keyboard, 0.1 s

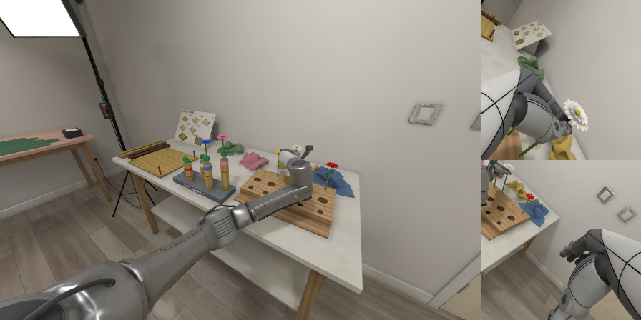R 482 151 107, 0 100 0, 36 0 93, 104, tips 9 -10 133, 25 112 135, 7 113 135, -11 113 131. L 265 323 713, 64 22 73, 75 2 -66, 0, tips 17 -40 135, 18 -56 136, 7 -48 71, -11 -45 63. Base. Head 21 27. Camera 522, 0 45 89, 100 0 0

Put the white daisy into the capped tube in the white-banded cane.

L> a15 r17 w1 e1 middle 0 0 -1 ring 0 -1 -1
